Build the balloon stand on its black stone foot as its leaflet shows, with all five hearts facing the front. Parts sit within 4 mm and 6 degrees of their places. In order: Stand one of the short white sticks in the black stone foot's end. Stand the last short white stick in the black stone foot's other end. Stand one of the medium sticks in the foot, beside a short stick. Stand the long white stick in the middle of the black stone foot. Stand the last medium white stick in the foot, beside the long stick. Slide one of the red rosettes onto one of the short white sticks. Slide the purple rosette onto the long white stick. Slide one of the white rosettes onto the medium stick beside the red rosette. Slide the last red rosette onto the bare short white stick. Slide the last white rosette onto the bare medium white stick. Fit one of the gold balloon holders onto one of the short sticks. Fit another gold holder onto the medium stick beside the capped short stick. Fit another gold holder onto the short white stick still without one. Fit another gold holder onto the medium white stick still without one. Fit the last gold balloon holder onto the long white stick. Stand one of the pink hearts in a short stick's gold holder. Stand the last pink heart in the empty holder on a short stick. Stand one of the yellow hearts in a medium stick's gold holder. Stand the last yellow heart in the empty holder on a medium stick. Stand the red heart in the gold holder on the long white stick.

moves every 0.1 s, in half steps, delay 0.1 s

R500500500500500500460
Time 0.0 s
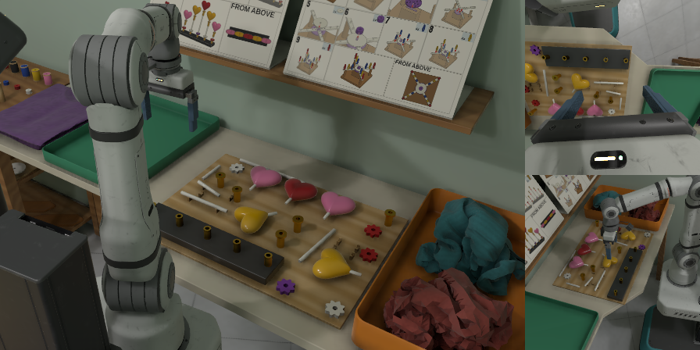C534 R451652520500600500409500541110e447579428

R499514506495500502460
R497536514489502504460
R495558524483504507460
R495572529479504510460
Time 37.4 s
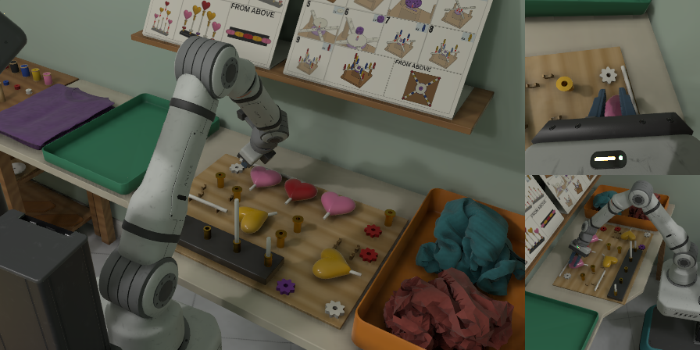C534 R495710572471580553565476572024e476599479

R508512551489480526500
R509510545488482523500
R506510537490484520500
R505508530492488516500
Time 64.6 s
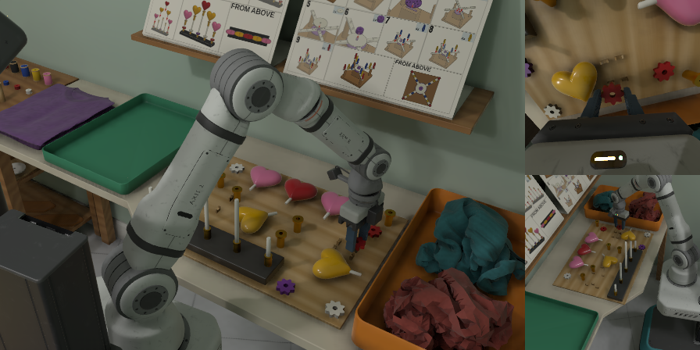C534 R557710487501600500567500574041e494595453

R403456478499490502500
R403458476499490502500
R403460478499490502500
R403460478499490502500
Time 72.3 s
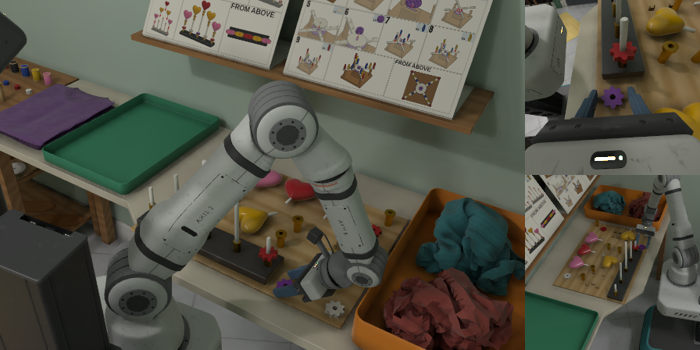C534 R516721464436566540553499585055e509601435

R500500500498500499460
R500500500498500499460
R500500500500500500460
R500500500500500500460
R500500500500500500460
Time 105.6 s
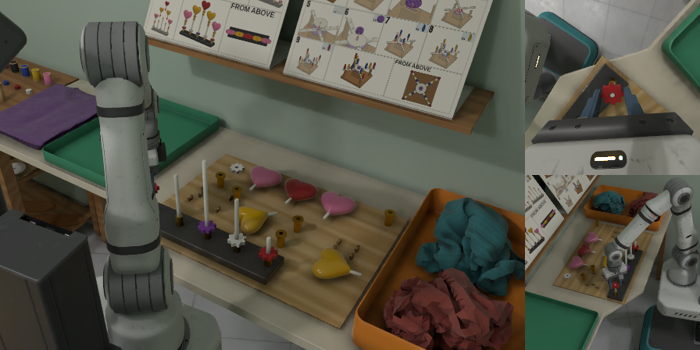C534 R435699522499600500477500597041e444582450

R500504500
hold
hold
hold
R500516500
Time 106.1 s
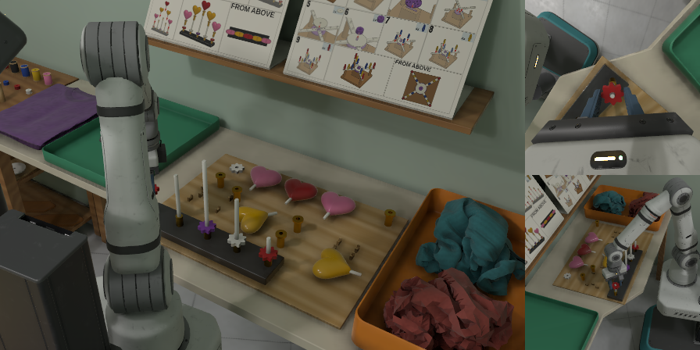C534 R435700522499600500477500597041e444582450

R500532500
R500538500
R500532500
R502526501
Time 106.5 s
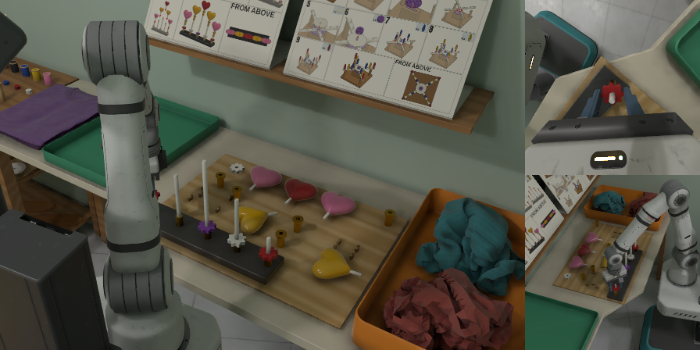C534 R435704522499600500477500597041e443583454

R502520501
R501512498
hold
R500500500
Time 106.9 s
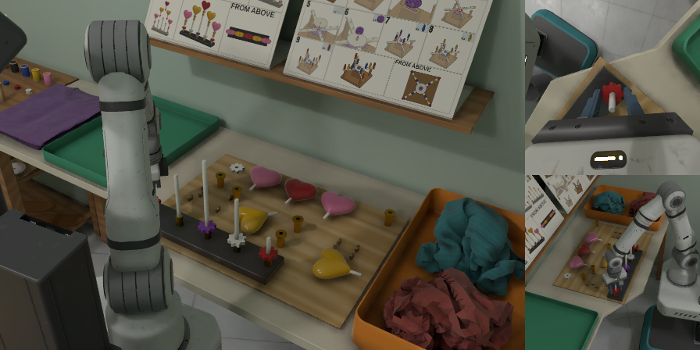C534 R435710522499600500477500597041e443584457

hold
R500500500500500500514
hold
hold
hold
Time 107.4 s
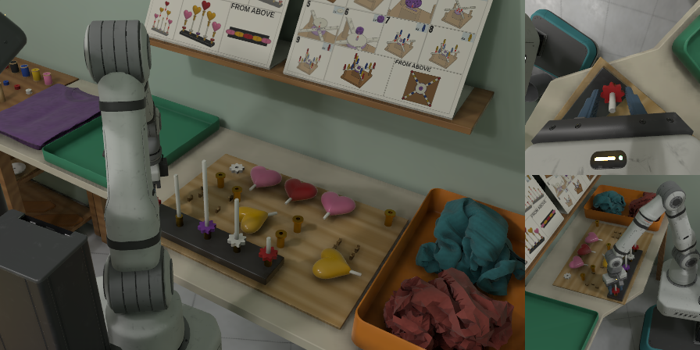C534 R435710522499600500477500597052e443584458

hold
hold
R502482501
R505468507501502498500
R519470525502502492500
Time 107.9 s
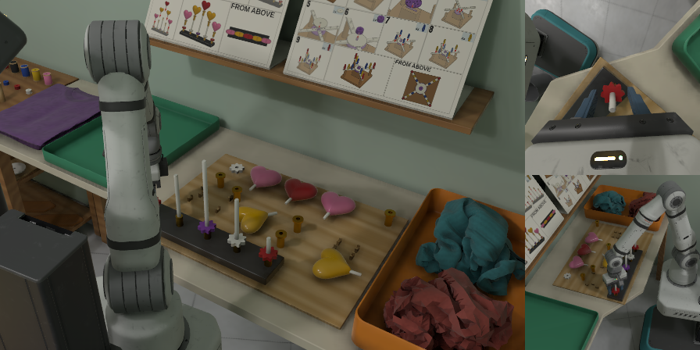C534 R435709522499600500477500597055e443584457

R536484545501504485500
R553494564502504479500
R563498576502506474500
R569500581503506472500
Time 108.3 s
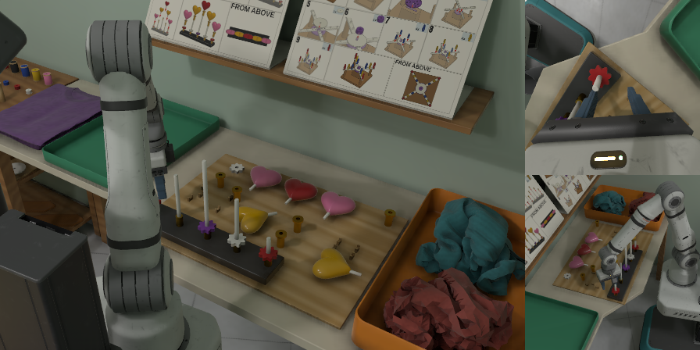C534 R442704531509600501479501598055e443585460

R573502581503506472500
R576502581505506471500
R574504580505506471500
R574504580505506471500
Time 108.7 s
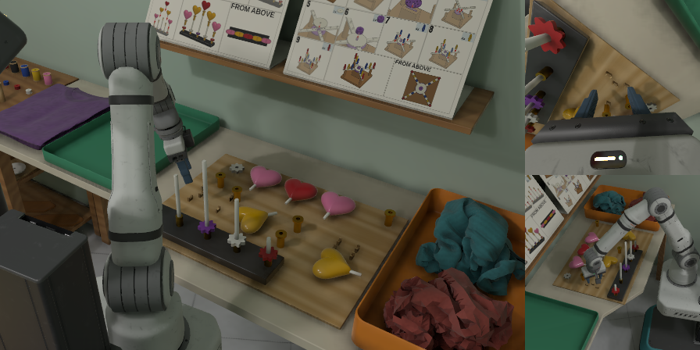C534 R458705548529596502484502599055e444591473

R576506581505506469500
R576508581505506469500
R572512579506506470500
R567516572507504472500
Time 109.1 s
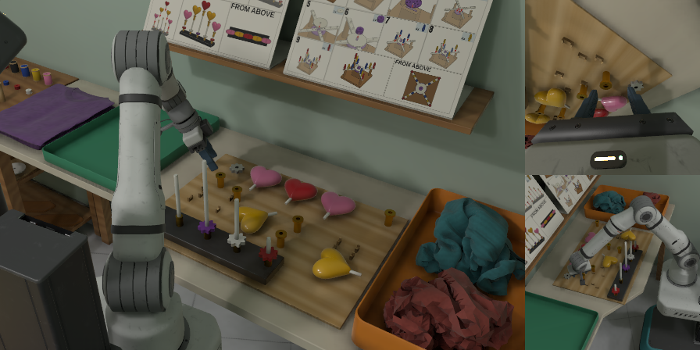C534 R472705563546589503489503599055e446600488

R558522563505504476500
R544528547504504479500
R530532533503502486500
R516520517502500492500
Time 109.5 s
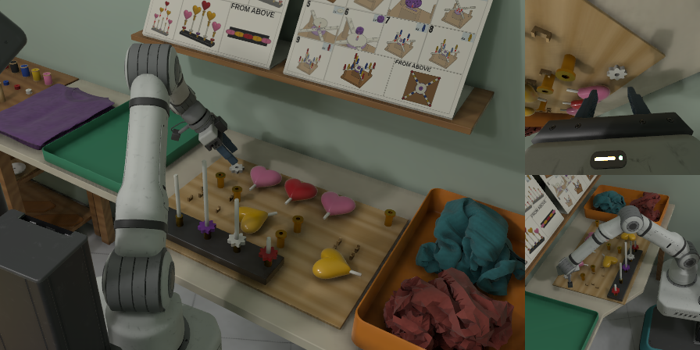C534 R486710578563578503494501600055e448611500

R506506505502500496500
hold
R498500499
R500502500
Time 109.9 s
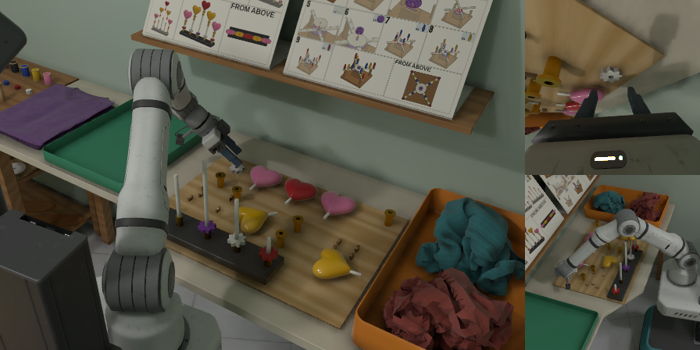C534 R488713580566575504494500600055e448614503

R500514500
R499526497
R498530499
R498526499
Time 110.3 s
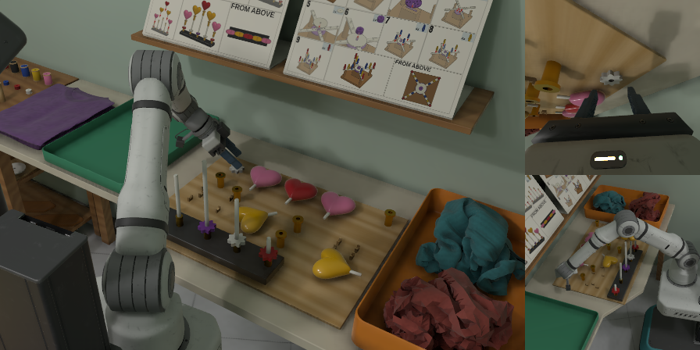C534 R488716580566575504494500600055e448615504

R500520500
R500514500
R500506500
hold
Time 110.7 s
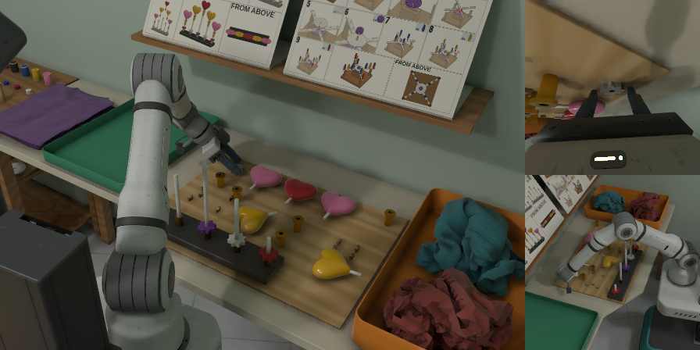C534 R488720580566575504494500600055e448618505

hold
R500500500500500500460
R500500500500500500460
R500498500500500500460
R500498500500500500460
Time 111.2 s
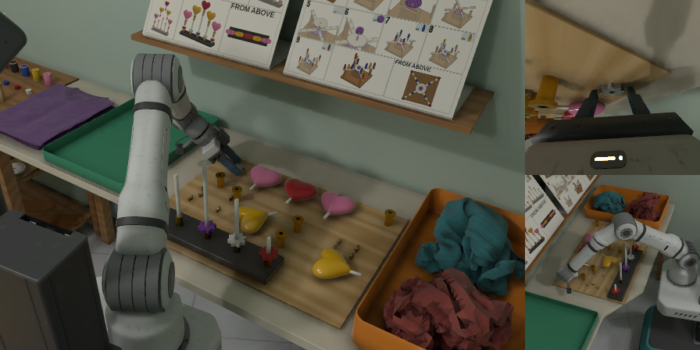C534 R488721580566575504494500600050e448618506

R501500498500500500460
R501500498500500500490
R500498500500500500490
R500500500500500500490
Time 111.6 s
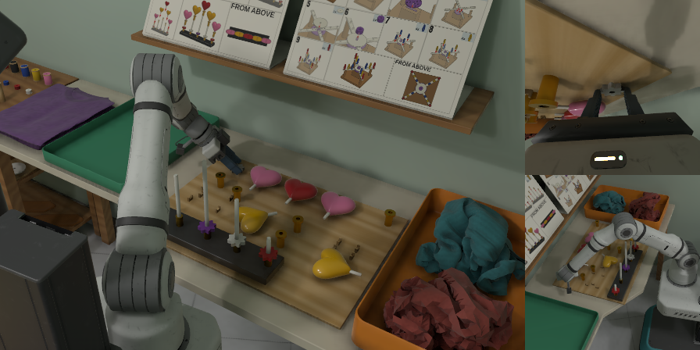C534 R488721580566575504494500600041e448618505

R500500500
hold
hold
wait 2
R497478496
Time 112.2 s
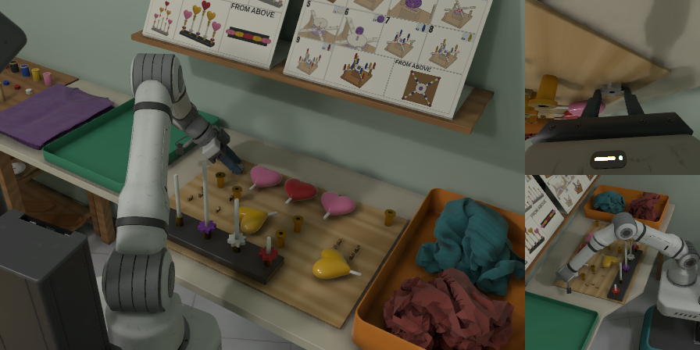C534 R488721580566575504494500600041e448618506

R495456488500502500500
R486444470500508500500
R477446453500514500500
R471444436500518500500
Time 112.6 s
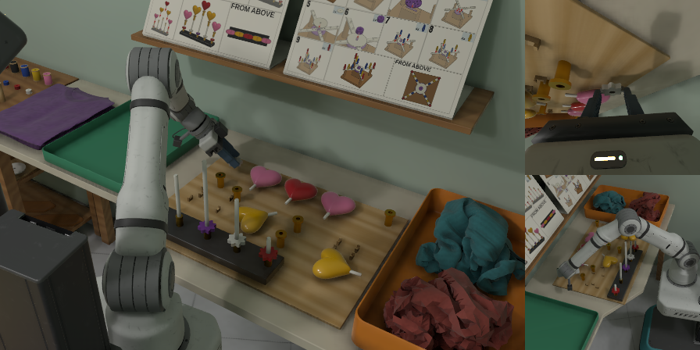C534 R486712576566575502498500600041e447613501

R465442427500518500500
R463442421500520500500
R463444421498522499500
R463444421497522501500
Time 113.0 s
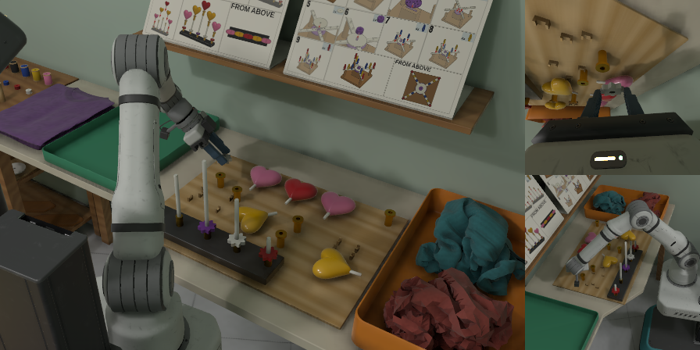C534 R479700560566575493512499599041e444602490

R463444419499520502500
R461444418500520500500
R461444418498522499500
R460448419497522501500
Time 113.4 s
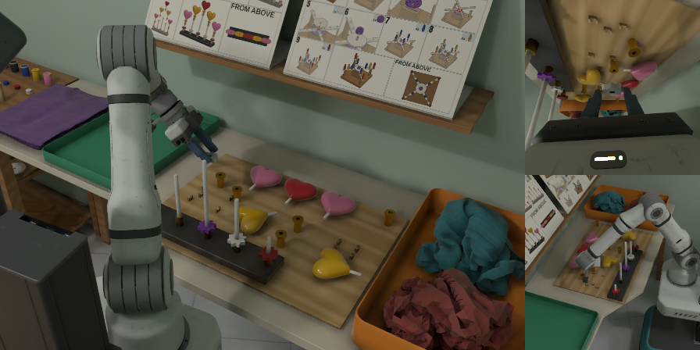C534 R471688543564575484526499597041e442593477

R461448418499522502500
R462450416500522500500
R461454418498522499500
R462464420498520499500
